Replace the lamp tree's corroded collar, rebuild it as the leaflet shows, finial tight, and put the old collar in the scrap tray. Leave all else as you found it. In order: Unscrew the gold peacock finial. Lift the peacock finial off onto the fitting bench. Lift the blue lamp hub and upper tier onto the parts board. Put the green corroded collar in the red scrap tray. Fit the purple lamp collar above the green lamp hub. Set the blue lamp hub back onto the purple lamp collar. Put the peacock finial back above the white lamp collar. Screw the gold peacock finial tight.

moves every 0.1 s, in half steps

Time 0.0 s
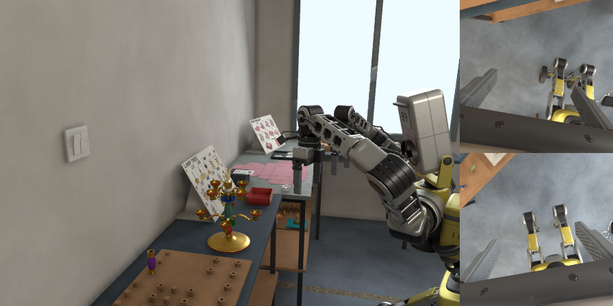C514 R605599566500600500564500577110e652577610 L558591498500600500564500577110e592564441

hold
R500496500 L500496500
R500488500e500488500 L500488500e500488500
R500478500e500476500 L500478500e500476500
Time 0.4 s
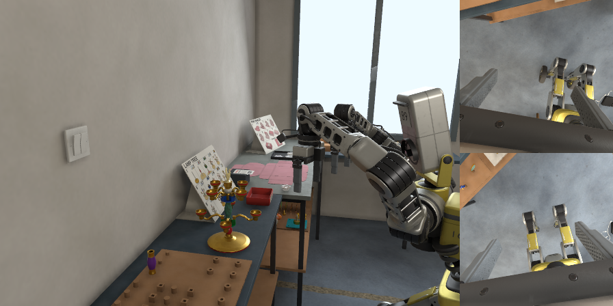C514 R605598566500600500564500577110e652576610 L558590498500600500564500577110e592563441

R500468500e500466500 L500468500e499466498
R500458500e500460500 L500458500e500460500
R500448500e499454496 L500450500e501454504
R500450500e499454496 L500450500e502456503
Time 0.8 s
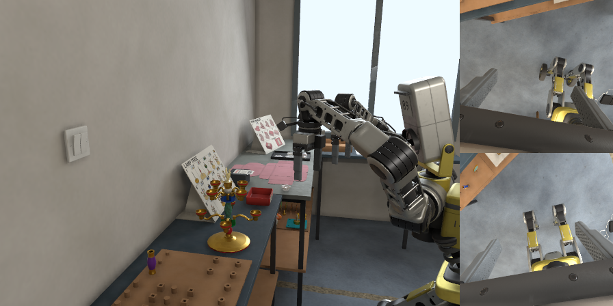C514 R605587566500600500564500577110e652567609 L558579498500600500564500577110e592554441

R500458500e500458500 L500456500e501458502
R500462500e500460500 L500462500e500460500
R500460500e500460500 L500462500e500460500
R500458500e500460500 L500458500e500460500
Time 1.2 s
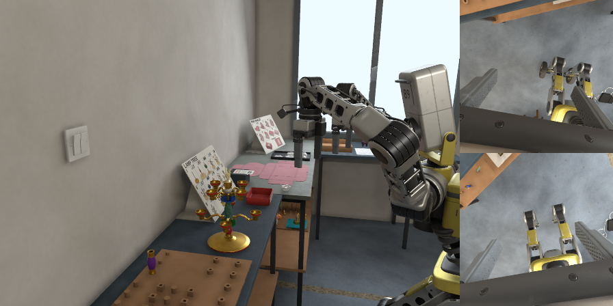C514 R605578566500600500564500577110e652558609 L558570498500600500564500577110e592545442

R500462500e500460500 L500460500e500460500
R500462500e500462500 L500462500e500460500
R500462500e500462500 L500464500e499462498
R500462500e500462500 L500462500e499462498
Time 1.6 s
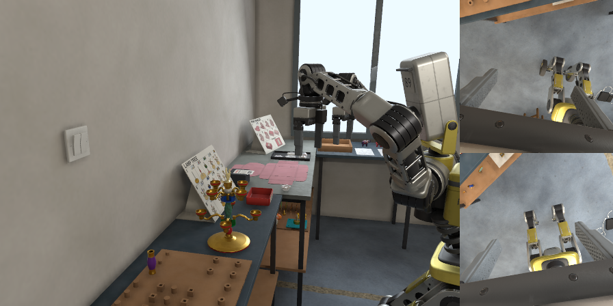C514 R605569566500600500564500577110e652549609 L558562498500600500564500577110e592536442

R500462500e500460500 L500460500e500460500
R500458500e500460500 L500458500e500458500
R500458500e500458500 L500458500e500458500
R500460500e500458500 L500458500e500458500
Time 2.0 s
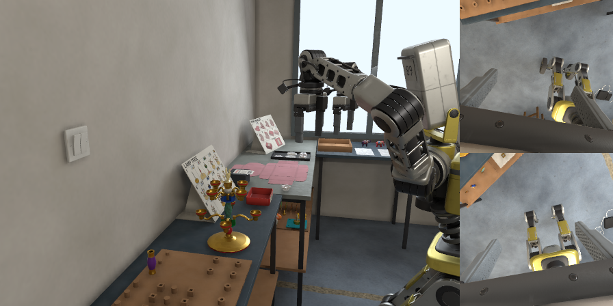C514 R605560566500600500564500577110e652540609 L558552498500600500564500577110e592527442

R500460500e500458500 L500460500e500460500
R500460500e500460500 L500462500e499460498
R500468500e500464503 L500468500e499464496
R500480500e499472506 L500480500e498472494
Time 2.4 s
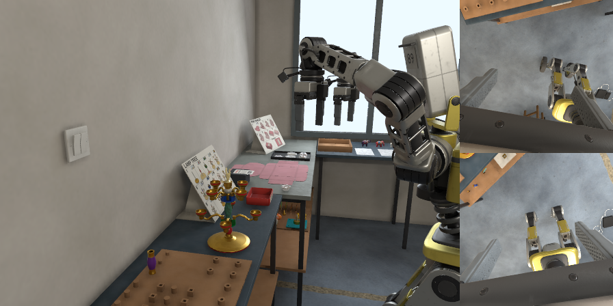C514 R605553566500600500564500577110e652531609 L558545498500600500564500577110e592519441

R500490500 L500492500
hold
L500498500
R500498500
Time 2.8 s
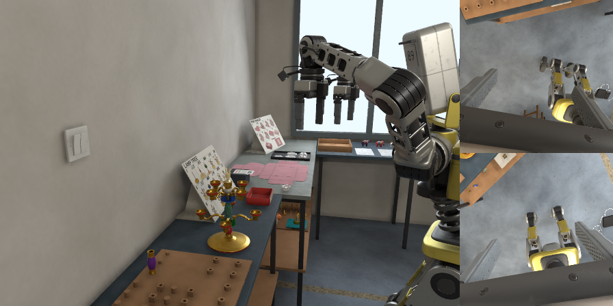C514 R605552566500600500564500577110e652530610 L558544498500600500564500577110e592517441

hold
hold
B505500504
B515500513
B527501524
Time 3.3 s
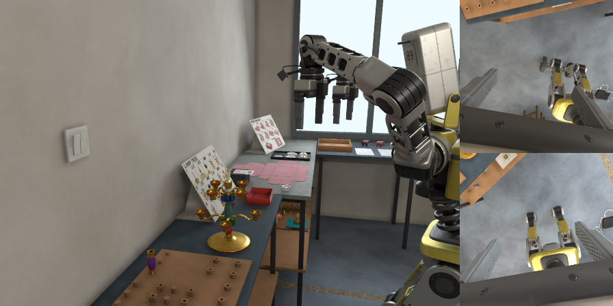C514 R603551566499600500562500578110e649530611 L557544498500600500563500578110e591517441

R494502502 B538501534
B548502542
L499500498 B555502548
B560503553
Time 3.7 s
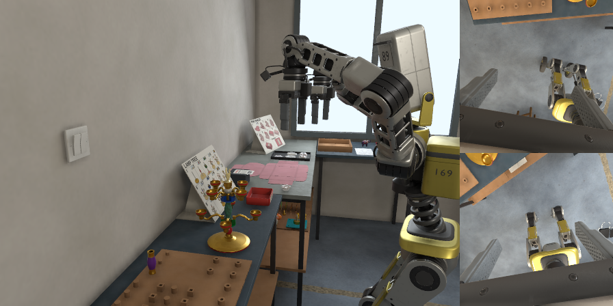C514 R580552569500600500552500585110e621529619 L543544495500600500553500585110e585517443

B563503556
B563503556
B560503553
B556503549
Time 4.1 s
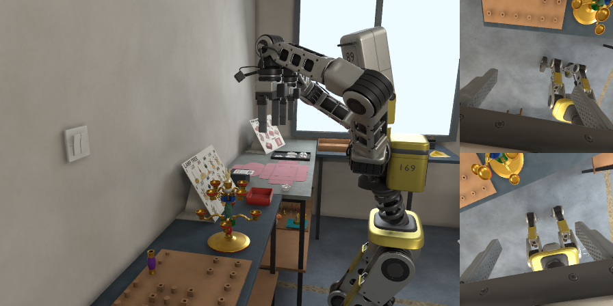C514 R553552569500600500539500592110e582530624 L528544490500600500539500592110e576517445

L502500499 B549502544
B540502536
B529501526
B518500516
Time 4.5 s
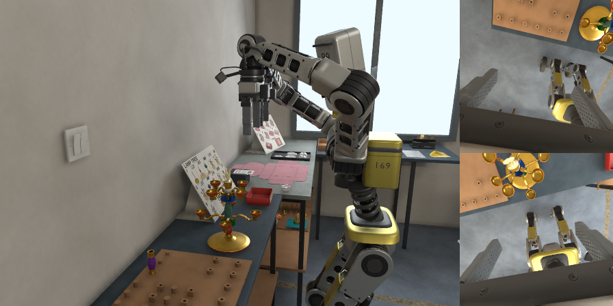C514 R529552565500600500527500596110e555530624 L514544483500600500527500596110e570517445

L503498500
R504498502
hold
hold
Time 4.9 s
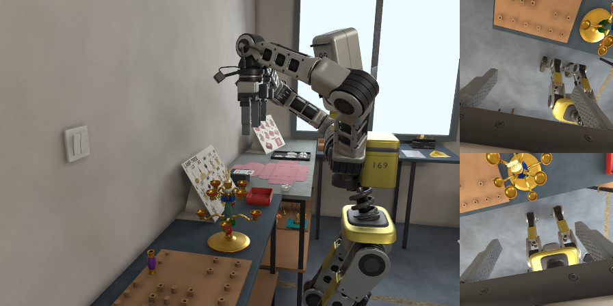C514 R528551565500600500525500597110e553530624 L514544483500600500526500597110e569517446

hold
L498500501
hold
hold
hold
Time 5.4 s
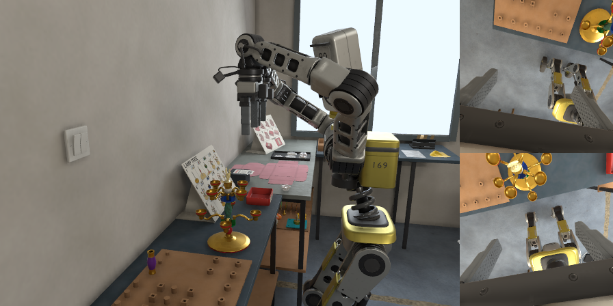C514 R528552565500600500526500597110e553530624 L514544483500600500526500597110e569517446

hold
L501502494500498500500
L502502489501496502500
L505504482503492500500
L506506477503490500500e515510487
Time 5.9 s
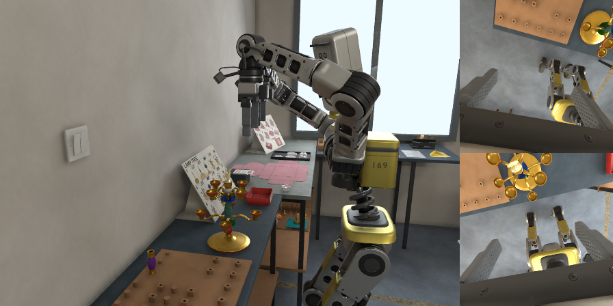C514 R528552565500600500526500597110e553530624 L514544481500600501522499597110e570518444

L505510469504488502500e520512483
L508514465506486501500e522518480
L510518462507484500500e523524477
L511522460507482500500e523530474
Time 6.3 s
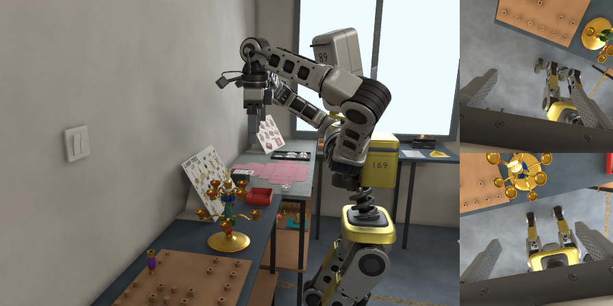C514 R528552565500600500526500597110e553530624 L516547475499600504514496599110e575522440

L511526460507482500500e524534471
L511532460509482499500e524538471
L511540463510482498500e521544471
L509544467512482496500e517550471
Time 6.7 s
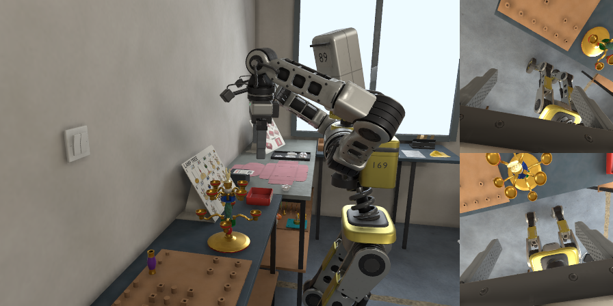C514 R528552565500600500525500597110e553530624 L518553466498599511500489599110e580531433

L507548475514484495500e512554472
L506552484514488495500e509556474
L504556492513490494500e501558477
L500556503511492495500e493560480
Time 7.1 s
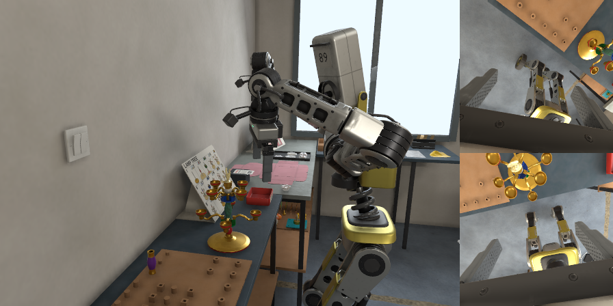C514 R528552565500600500525500597110e553530624 L520566461500597523487477597110e581544427

L495556511511494495500e487556485
L493554522510498493500e478554489
L492552530507502493500e470554492
L490546538505504494500e463548496
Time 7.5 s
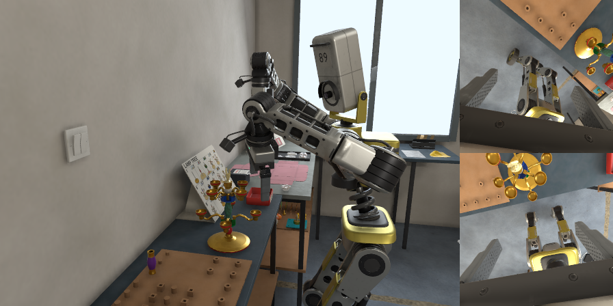C514 R528552565500600500526500597110e553530624 L519577464503595530484471594110e577556424

L488540545504506495500e458542500
L488536550500508497500e453536503
L488530552499510498500e453528506
L491524553496510498500
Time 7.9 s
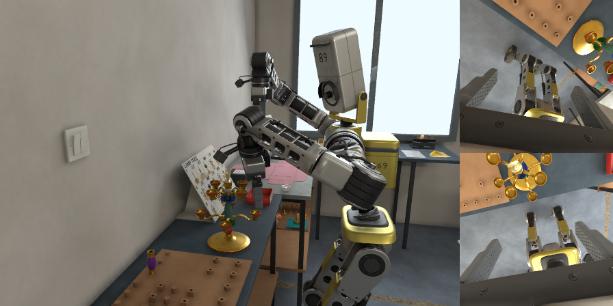C514 R528552565500600500526500597110e553530624 L516586476508595531489470595110e567564425

L492520552493510500500
L493516549492512503500e453506516
Re501496502 L493510546491512504500e457494515
L494508541488510504500e464488518
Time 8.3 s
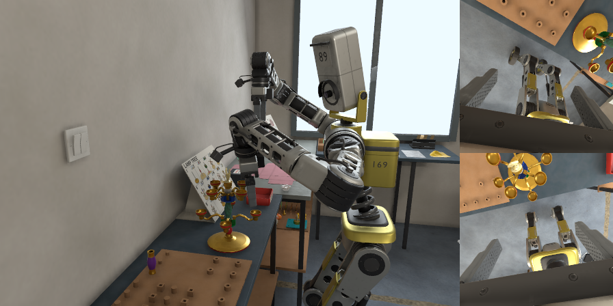C514 R528552565500600500525500597110e553529624 L514590486510596524497476597110e558566428

L496504539485510506500e459484519
L496502537483508507500e464480518
L498502528486506508500e471478518
L499500520487506506500e479480512
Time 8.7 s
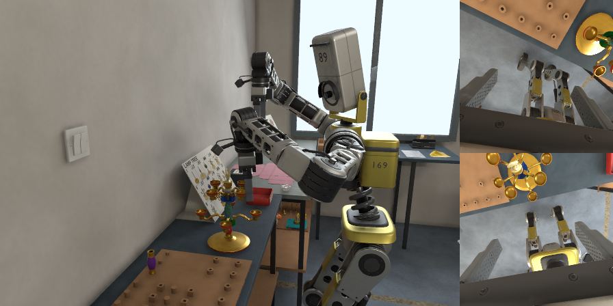C514 R528552565500600500526500597110e553529624 L514591494506599513504487599110e550562432

L499500516489506505500e482480513
L499500513489504505500e485482510
L500498510489502505500e488478511
L500498507491502504500
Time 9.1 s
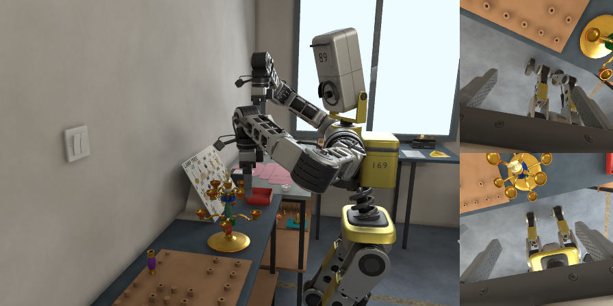C514 R528552565500600500526500597110e553529624 L513591497502600504507496600110e546557435

L499498506495502503500
L500500503497502502500
L500500500497500502500
L500500500
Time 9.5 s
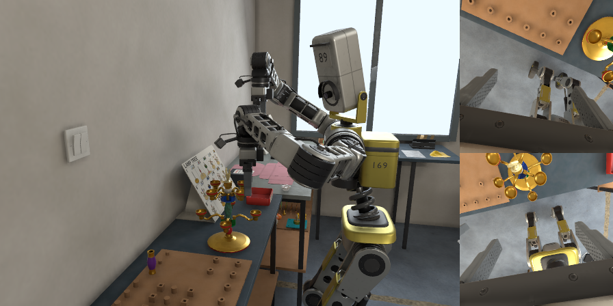C514 R528552565500600500526500597110e553529624 L513591498500600500508500600110e545556436

hold
hold
R495510496500504500500
R488522494500510500500e500500500
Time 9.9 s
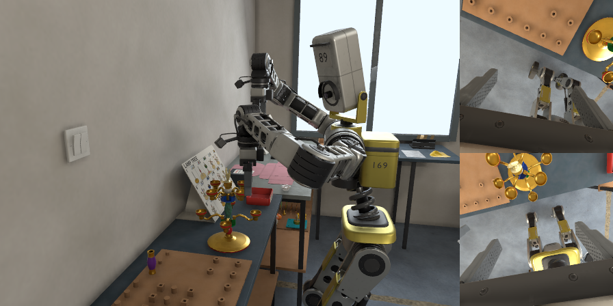C514 R527553564500600500528500596110e553530624 L513591498500600500508500600110e545556436

R480538489500518500500e504492499
R474548484500524500500e509484496
R469560480500528500500e508484490
R462568478500532500500e496500483
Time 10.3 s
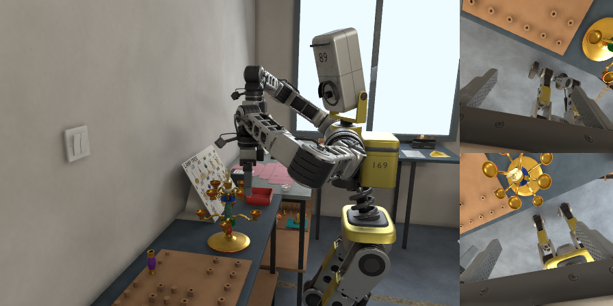C514 R521565561500600500546500589110e554527623 L513591498500600500508500600110e545556436

R462572478500534500500e483518480
R462572478498534501500e479526480
R462572478498532501500e478528479
R462570478500532500500
